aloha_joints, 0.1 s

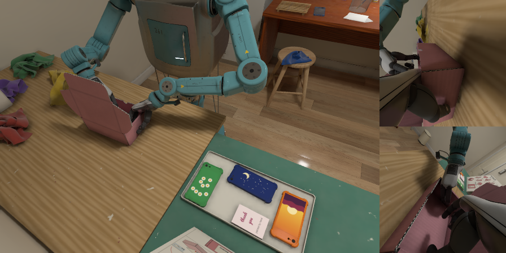R joints 44 23 -33 102 60 -84 -43, 499 -90 66, 17 -1 -99, 12 99 1, 42, tips 16 7 118, 17 85 122, 6 43 74. L joints 65 40 -88 112 17 -38 -6, 514 60 27, 70 3 -72, -5 100 0, 5, tips 11 -38 123, 20 -57 125, 4 -58 124. Torso joints 270. Base. Camera 879 546 664, -56 -36 -75, -48 87 -6
[1.143, 0.704, -1.536, 1.961, 0.305, -0.663, -0.101, 0.05, 0.011, -0.038, 0.123, 0.020, -0.057, 0.125, 0.004, -0.058, 0.124, 0.774, 0.401, -0.576, 1.782, 1.039, -1.459, -0.746, 0.44, 0.016, 0.007, 0.118, 0.017, 0.085, 0.122, 0.006, 0.043, 0.074, 0.270, 0.000, 0.000, 0.000]

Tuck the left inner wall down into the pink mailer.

[1.144, 0.703, -1.540, 1.956, 0.313, -0.660, -0.106, 0.00, 0.016, -0.049, 0.120, 0.020, -0.050, 0.123, 0.004, -0.056, 0.123, 0.783, 0.467, -0.508, 1.910, 1.078, -1.513, -0.663, 0.44, 0.016, 0.007, 0.118, 0.015, 0.086, 0.121, 0.007, 0.043, 0.074, 0.270, 0.000, 0.000, 0.000]
